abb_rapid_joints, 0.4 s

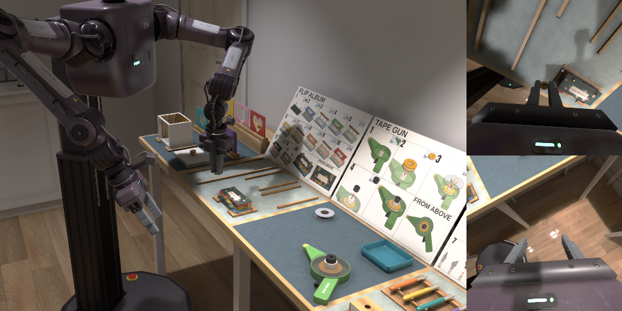R joints 24 110 -69 120 -14 1 -98, 372 -433 144, 47 17 -87, 35 -94 0, 71. L joints 78 20 -107 104 -72 -16 64, 363 38 83, 0 0 -100, 95 -33 0, 15. Torso joints 820. Camera 899 -1435 771, -29 88 -38, 95 31 0
T_ROB_R: MoveAbsJ [24.3,109.6,-69.2,119.5,-14.1,0.9,-98.3], vmax, fine, tool0;
T_ROB_R: g_MoveTo 71.2;
T_ROB_L: MoveAbsJ [78.3,20.3,-107.3,103.9,-71.6,-15.9,63.7], vmax, fine, tool0;
T_ROB_L: g_MoveTo 15.4;
Set_torso [820.0];

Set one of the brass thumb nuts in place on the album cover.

T_ROB_R: MoveAbsJ [24.4,109.9,-69.1,119.7,-14.2,1.0,-98.2], vmax, fine, tool0;
T_ROB_L: MoveAbsJ [78.9,17.6,-106.1,97.0,-71.9,-13.1,100.6], vmax, fine, tool0;
T_ROB_L: g_MoveTo 12.5;
Set_torso [819.0];
